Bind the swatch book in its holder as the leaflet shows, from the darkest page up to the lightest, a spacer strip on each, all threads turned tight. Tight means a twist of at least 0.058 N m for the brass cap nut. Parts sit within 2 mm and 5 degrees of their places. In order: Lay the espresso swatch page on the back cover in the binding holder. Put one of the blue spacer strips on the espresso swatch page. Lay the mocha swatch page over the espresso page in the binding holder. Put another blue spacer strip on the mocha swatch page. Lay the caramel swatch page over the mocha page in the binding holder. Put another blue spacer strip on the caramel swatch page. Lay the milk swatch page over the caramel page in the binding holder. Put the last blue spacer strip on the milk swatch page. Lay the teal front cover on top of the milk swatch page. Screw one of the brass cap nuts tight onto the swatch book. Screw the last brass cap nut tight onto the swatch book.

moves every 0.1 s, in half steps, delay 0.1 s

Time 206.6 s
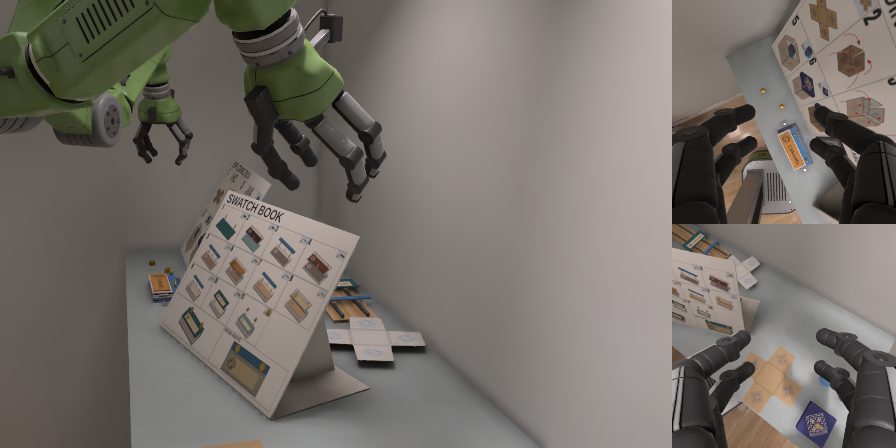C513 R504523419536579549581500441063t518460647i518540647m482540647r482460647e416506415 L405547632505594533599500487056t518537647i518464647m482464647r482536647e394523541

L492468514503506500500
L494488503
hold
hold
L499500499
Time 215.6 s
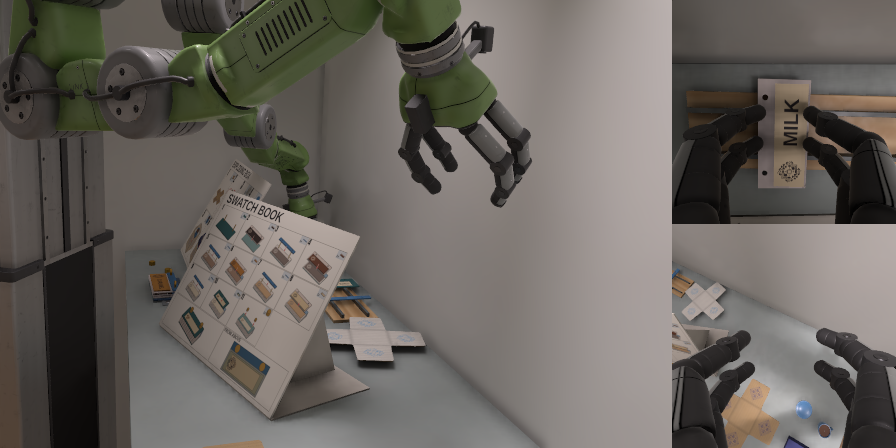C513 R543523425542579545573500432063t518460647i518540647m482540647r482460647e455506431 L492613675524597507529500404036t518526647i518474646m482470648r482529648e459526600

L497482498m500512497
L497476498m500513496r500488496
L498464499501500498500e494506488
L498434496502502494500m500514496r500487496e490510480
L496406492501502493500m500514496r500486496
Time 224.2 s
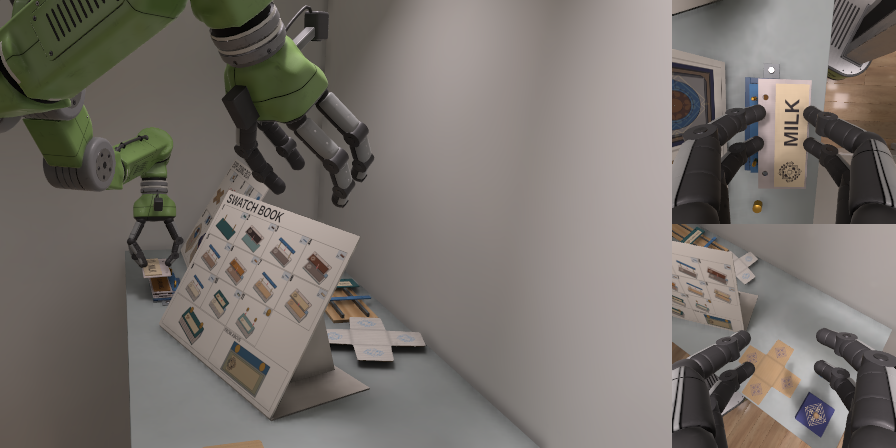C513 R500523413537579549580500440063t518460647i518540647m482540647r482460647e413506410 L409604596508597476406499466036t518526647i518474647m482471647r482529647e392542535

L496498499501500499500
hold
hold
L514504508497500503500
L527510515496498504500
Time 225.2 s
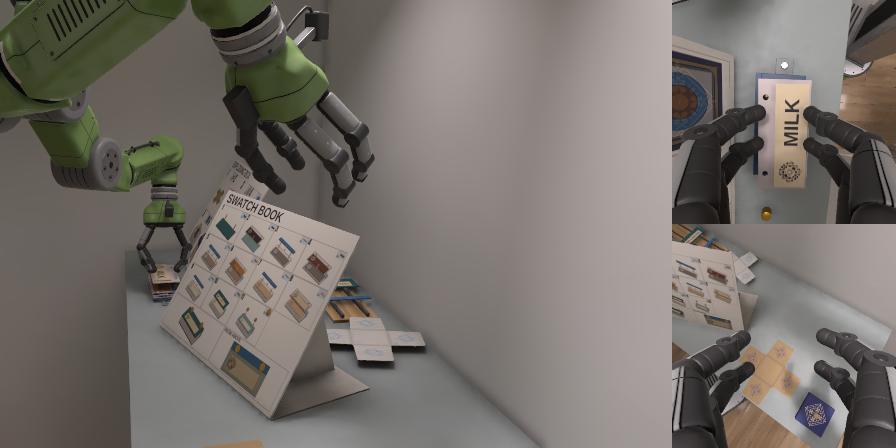C513 R500523413537579549580500440063t518460647i518540647m482540647r482460647e413506410 L413608599506596475406497465036t518526647i518474647m482471647r482529647e394543539

hold
hold
hold
hold
hold
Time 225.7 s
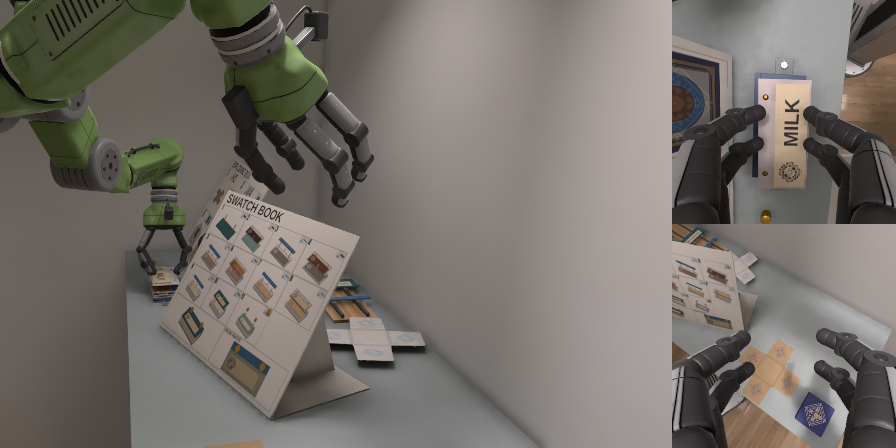C513 R500523413537579549580500440063t518460647i518540647m482540647r482460647e413506410 L413609599507597475406497465036t518526647i518474647m482471647r482529647e394543539

hold
L499504499
L499508499
L499510499
L499510499t500503500i500496500m500536484r500464484
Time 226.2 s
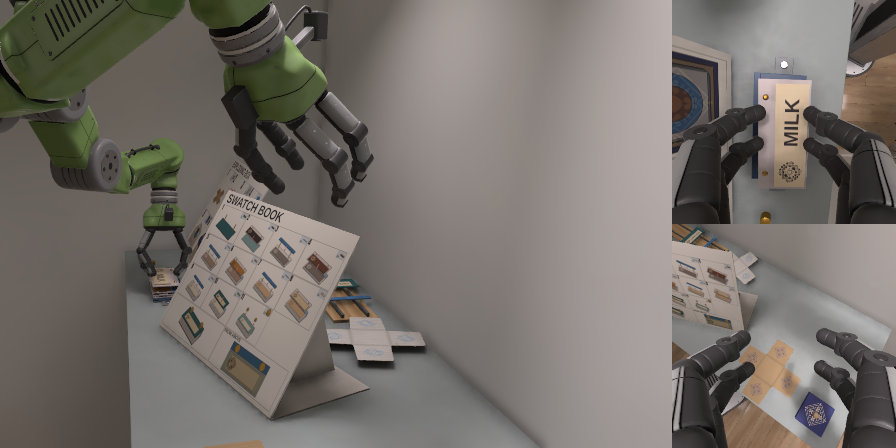C513 R500523413537579549580500440063t518460647i518540647m482540647r482460647e413506410 L413610598506597475406497465036t518526647i518474647m482471647r482529647e394543539

Lt500509500i500491500m500531487r500469487
L497500500t500513500i500486500m500525489r500475489
Lt500511500i500489500m500523490r500477490
Lt500506500m500521491r500479491
Lm500520492r500481492
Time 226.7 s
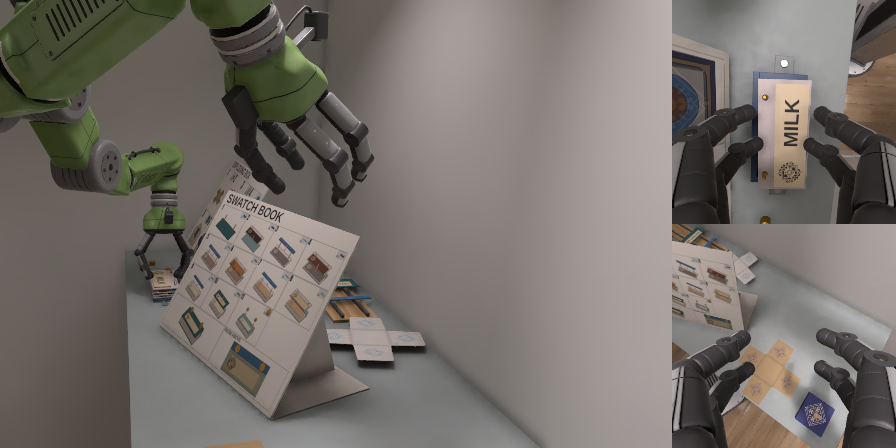C513 R500523413537579549580500440063t518460647i518540647m482540647r482460647e413506410 L413612598507597475406497465059t518538647i518463647m482470646r482529646e394543539

Lm500518493r500483493
Lm500516494r500484494
Lm500514495r500486496
Lm500513496r500488497
Lm500511497r500490498
Lm500509497r500492498
Lm500507498r500494499
Lm500505499r500495499
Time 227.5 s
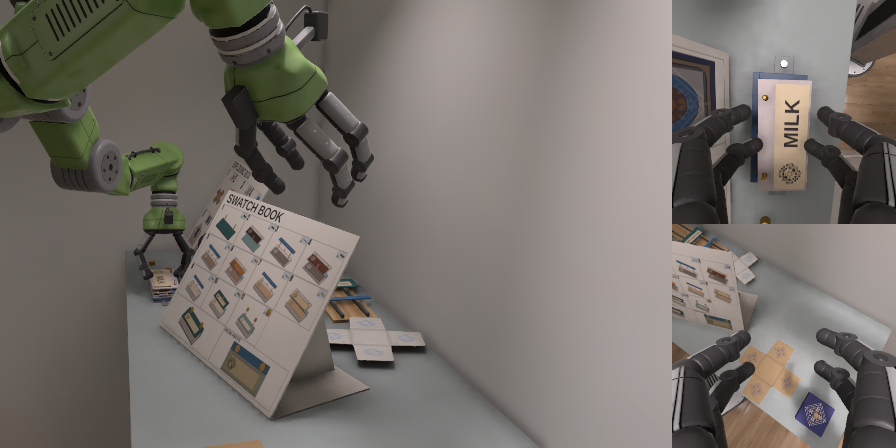C513 R500523413537579549580500440063t518460647i518540647m482540647r482460647e413506410 L413612598507597475406497465063t518540647i518460647m482470645r482530645e394543539

Lm500503499r500497500
Lm500501500r500499500
Lm500499501r500501501
Lm500497501r500503501
Lm500492501r500508501
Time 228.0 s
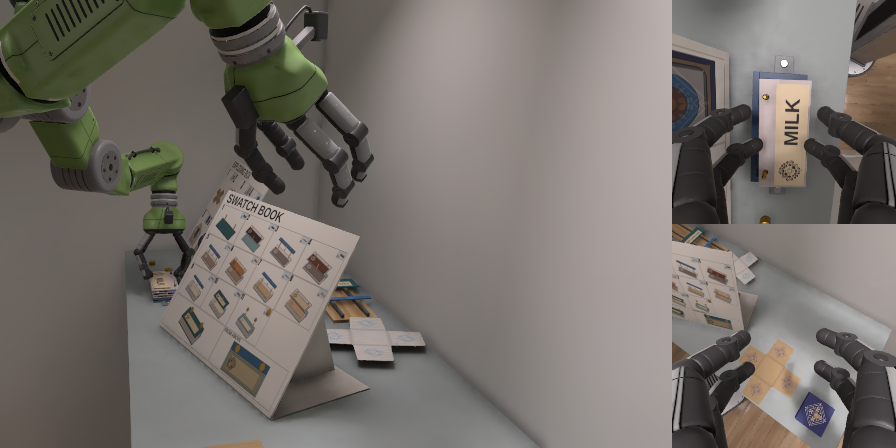C513 R500523413537579549580500440063t518460647i518540647m482540647r482460647e413506410 L413612599507597475406497465063t518540647i518460647m482470645r482530645e394543539

L499500499m500491501r500509501
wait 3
Lm500499500
hold
hold
L499476499500496500500t500494500i500506500m500506500r500494500
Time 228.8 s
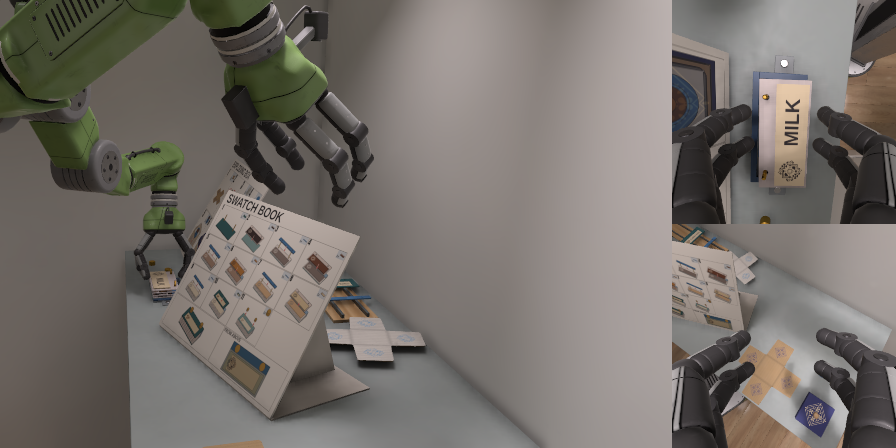C513 R500523413537579549580500440063t518460647i518540647m482540647r482460647e413506410 L413612599507597475406497465063t518540647i518460647m482461646r482539647e394543539

L500452500500488500500t500489500i500511500m500511500r500489500
L506436500499478499500t500488500i500512500m500512500r500488500
L511430497499468499500t500488500i500512500m500512500r500488500
L517428497499464499500t500487500i500512500m500512500r500488500
L523432497499464499500t500489500i500512500m500512500r500488500
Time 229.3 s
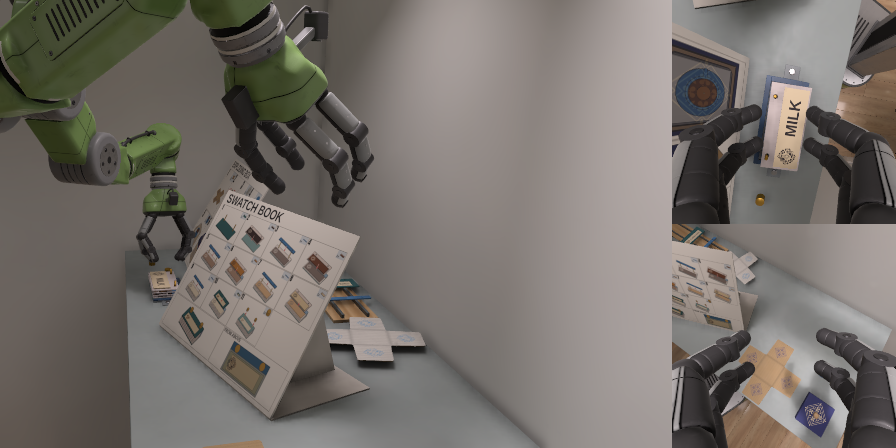C513 R500523413537579549580500440063t518460647i518540647m482540647r482460647e413506410 L414600599511597476413497451039t518527647i518472647m482472647r482528647e393539538

L528436497499464499500t500496499i500505499m500505499r500494499e501478493
L534436497499462499500t500498500i500502500m500501500r500498500
L537436496499462499500t500499500i500502500m500501500r500498500
L540438496499462499500t500495498i500507498m500507498r500493498
L544440495499462499500t500499500i500502500m500501500r500498500
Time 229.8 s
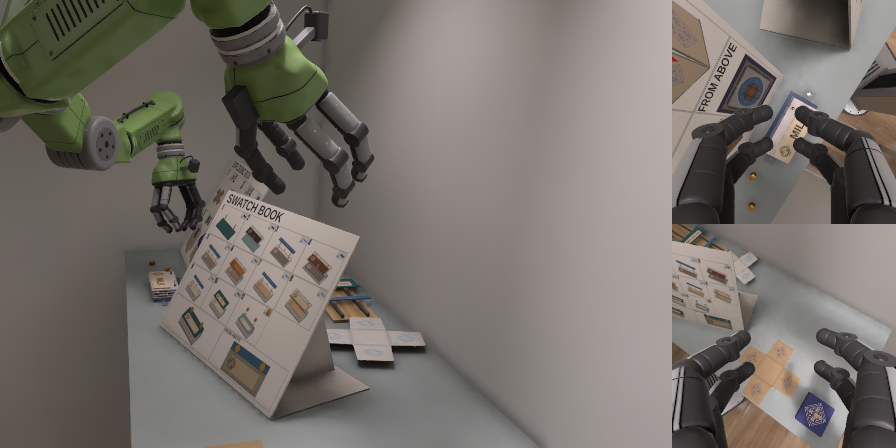C513 R500524413537579549580500440063t518460647i518540647m482540647r482460647e413506410 L423582598519596481434498424020t518517647i518481647m482481646r482518647e394532536

L549440495499462499500t500498500i500502500m500501500r500498500
L552440495500464497500t500496499i500505498m500504498r500495498
L555442495500464497500t500501501i500499501m500500501r500501501
L561444495500464497500t500502501i500498501r500502501
L566444495499462499500e514486508
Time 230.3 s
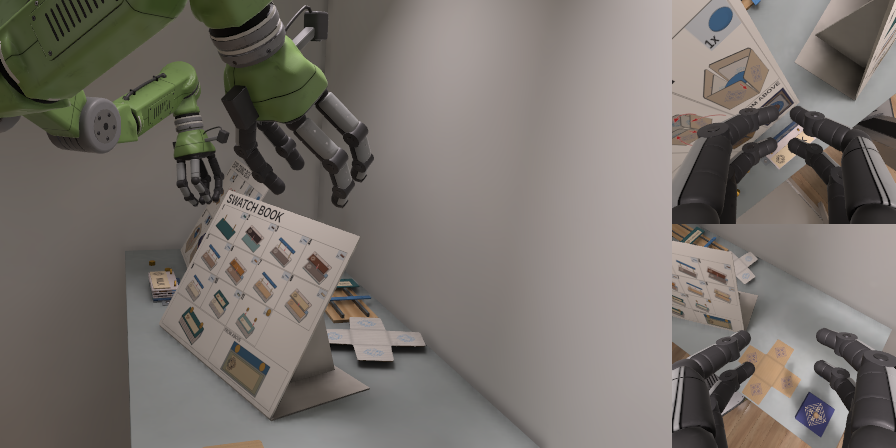C513 R500523413537579549580500440063t518460647i518540647m482540647r482460647e413506410 L439564597525596490467499406012t518514646i518486646m482485646r482513646e396523534

L569444494500462500500e519492512
L575446494501464499500r500501500e523490514
L583448494500464497500e530488518
L589452494500462497500e537486522
L593460493501464499500e546484522
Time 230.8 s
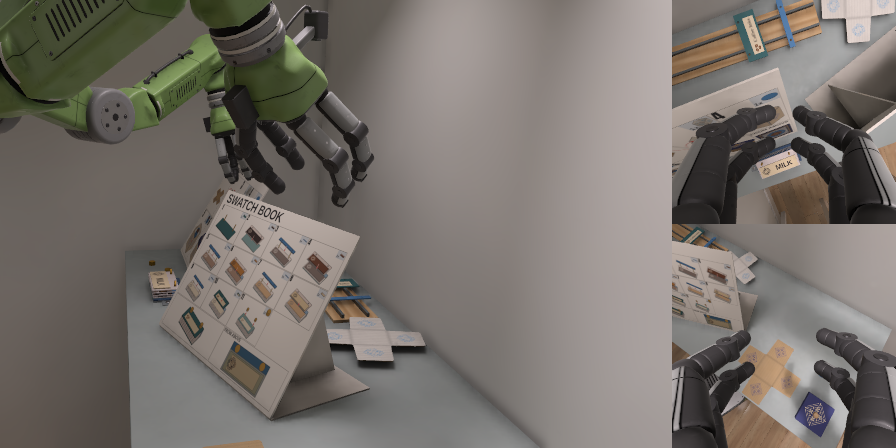C513 R500523413537579549580500440063t518460647i518540647m482540647r482460647e413506410 L460550596528596499501499400015t518516647i518484647m482484647r482516647e403520539

L599468493500466500500e551482522
L602480492500468500500
L603492494501470499500
L603510494501474499500
L597528494501478499500
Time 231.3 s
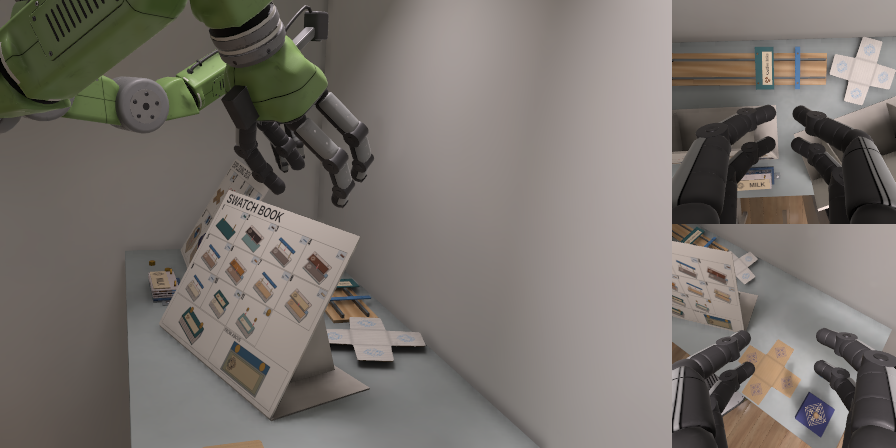C513 R500524413537579549580500440063t518460647i518540647m482540647r482460647e413506410 L485545594526596507529499404015t518516647i518484647m482484647r482516647e416515544

L589550494501484499500
L579566496501490499500
L564582497500500500500
L552592498500508500500
L538598498501512499500
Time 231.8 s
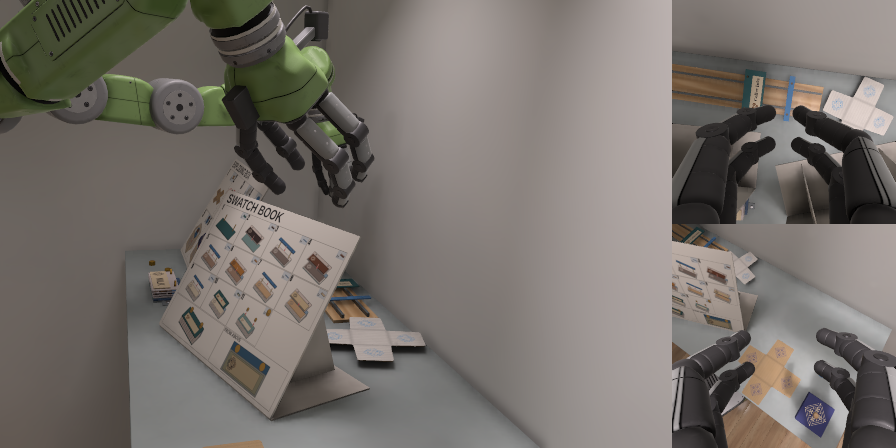C513 R500523413537579549580500440063t518460647i518540647m482540647r482460647e413506410 L509559593523597510540500408016t518516647i518484647m482484647r482516647e430516547

L528602499501512499500
L517608500501510499500
L511608500
L506610500501506499500
L500606500501506499500
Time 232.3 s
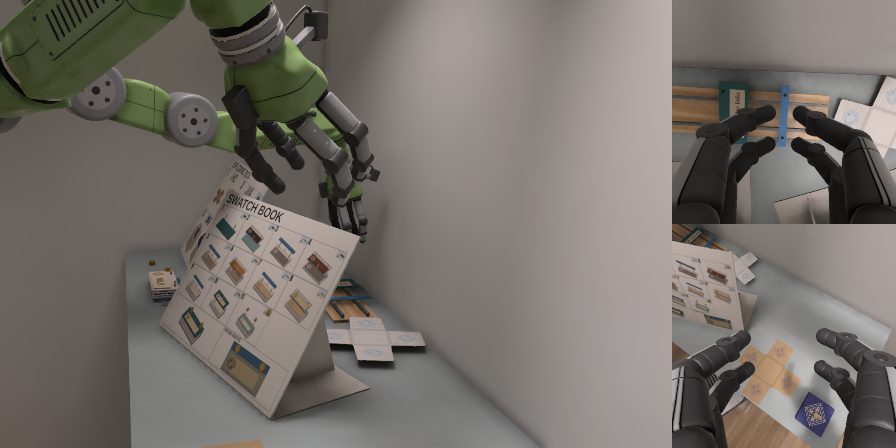C513 R500523413537579549580500440063t518460647i518540647m482540647r482460647e413506410 L518589593524597508532500405015t518516647i518484647m482484647r482516647e437523549

L497592500
L494570500501504499500
L494540500
hold
hold
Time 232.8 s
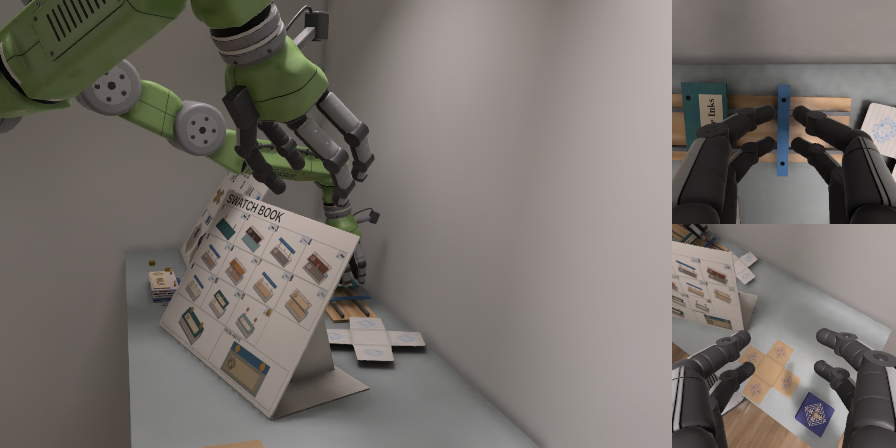C513 R500523413537579549580500440063t518460647i518540647m482540647r482460647e413506410 L518607593524597507529500404015t518516647i518484647m482484647r482516647e439525550

hold
hold
hold
L496518499
L497534497499498499500
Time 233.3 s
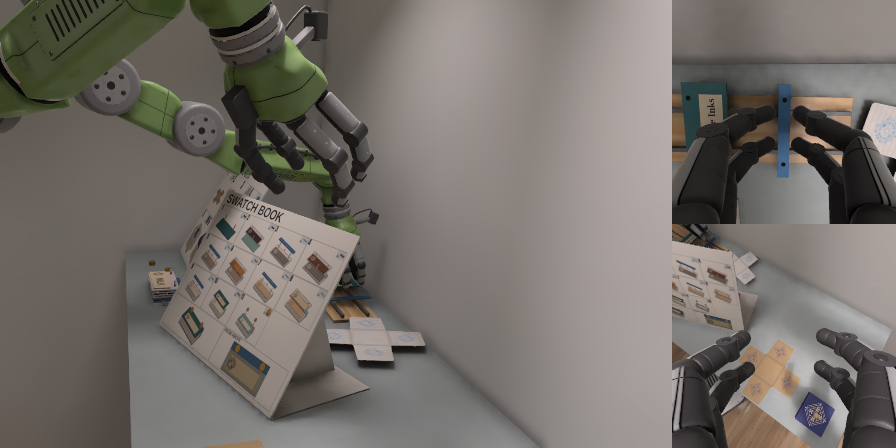C513 R500523413537579549580500440063t518460647i518540647m482540647r482460647e413506410 L518607593524597508529500404015t518516647i518484647m482484647r482516647e439525550

L497532497
L497522500
L497512500
hold
hold
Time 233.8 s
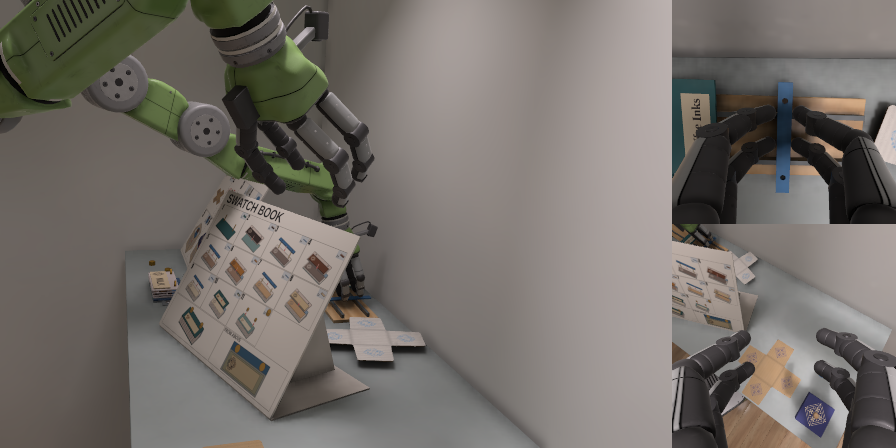C513 R500523413537579549580500440063t518460647i518540647m482540647r482460647e413506410 L518615593525597507530499405015t518516647i518484647m482484647r482516647e441525551

Lt500497500i500503500m500503500r500497500
Lt500494500i500505500m500505500r500495500
Li500505500m500505500r500495500
Lt500494500i500505500m500506500r500495500
Lt500494500i500505500m500501500r500499500
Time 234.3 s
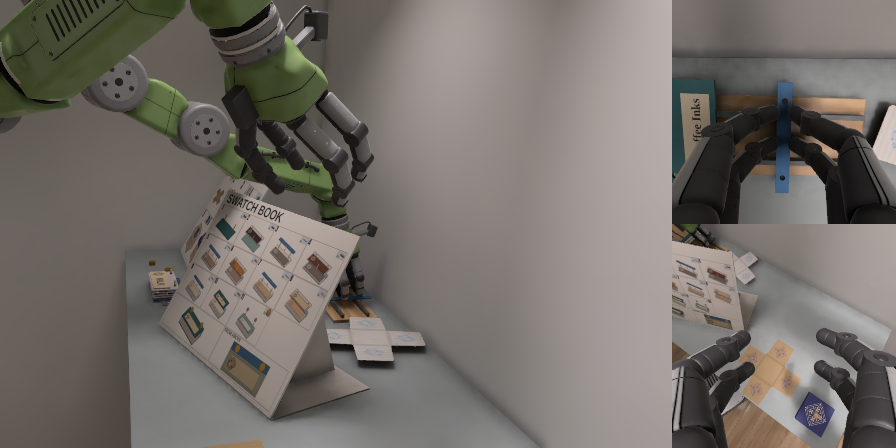C513 R500523413537579549580500440063t518460647i518540647m482540647r482460647e413506410 L518615593525597507530500404004t518509647i518489647m482487647r482512647e441525551

Lt500495500i500505500
Li500505500m500500499r500500499
Lt500497499i500504498m500507498r500494498
Lt500494497i500508496m500512496r500489496
Lt500497498i500504498m500508498r500493498
Lt500496498i500505498m500507498r500494498
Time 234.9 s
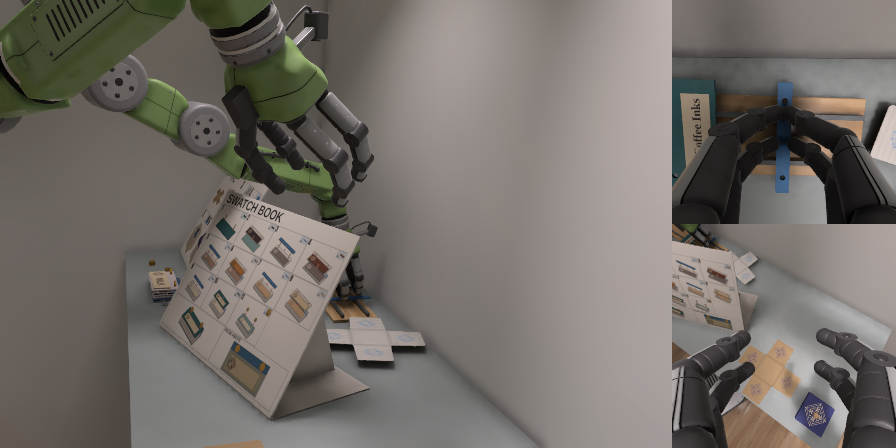C513 R500523413537579549580500440063t518460647i518540647m482540647r482460647e413506410 L518614593525597507530500404000t518505647i518493647m482489647r482510646e441525551

Lr500494498
L499496499
L497492500
L499488501
L499486499
L499484499t500497499i500504498
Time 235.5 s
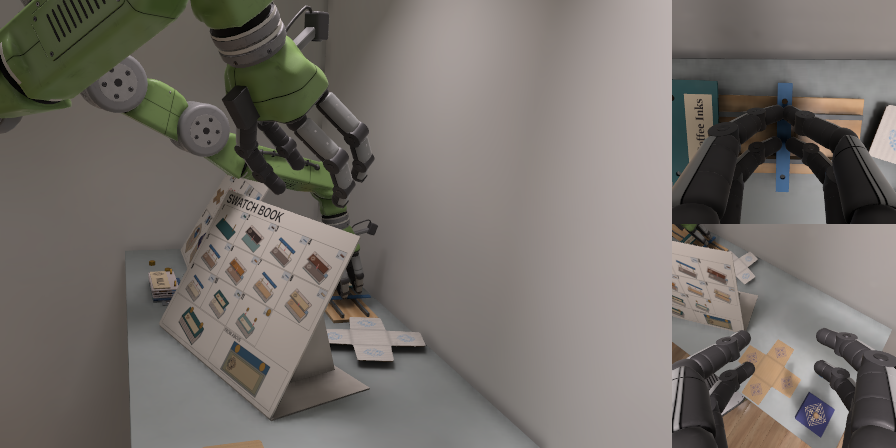C513 R501524413537579549580500440063t518460647i518540647m482540647r482460647e413506410 L518613593525597507530500404000t518505647i518493647m482491647r482510647e440525551

L499480499
L497474500t500497498
L496464499
L493434499500500497500
L489404500e474500486
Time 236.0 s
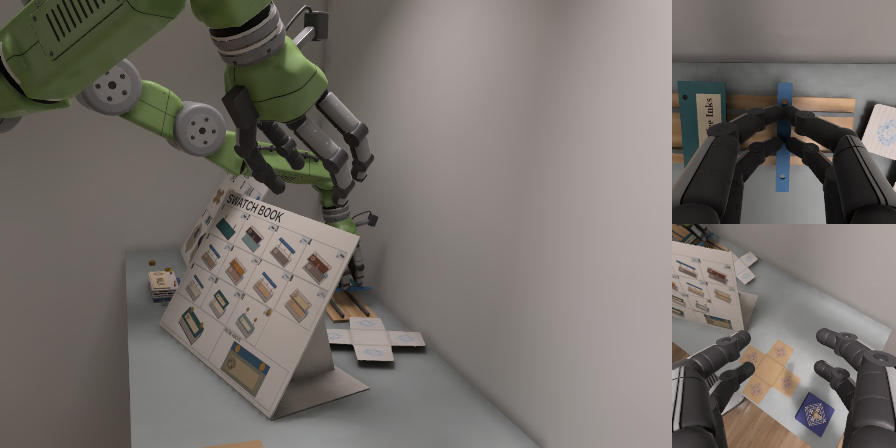C513 R500523413537579549580500440063t518460647i518540647m482540647r482460647e413506410 L518608593525597507530500404000t518505646i518493646m482491647r482510647e438525550

L482390502500498497500
L477390503501492496500
L469392503501482499500t500498499
L462394505501472499500
L456396508500468497500
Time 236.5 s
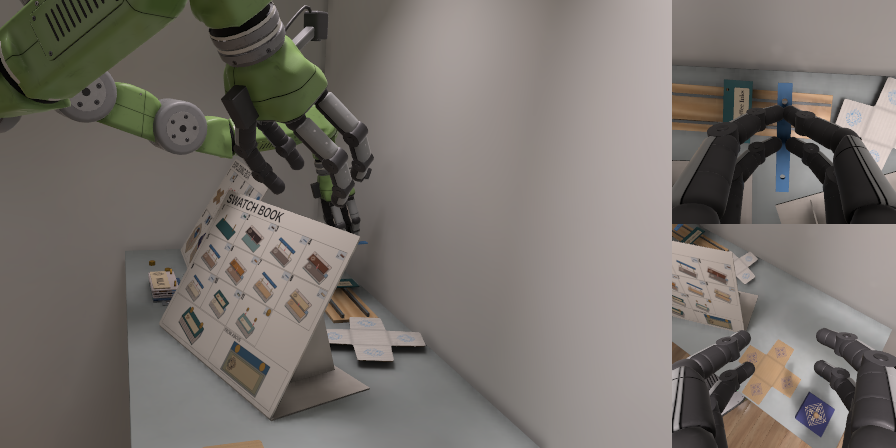C513 R500523413537579549580500440063t518460647i518540647m482540647r482460647e413506410 L512577594528595511538500408000t518506646i518493646m482491647r482510647e429523546

L449400507500466497500
L439406508501466499500
L432412510501466499500
L424418513501466499500
L415428513501466499500
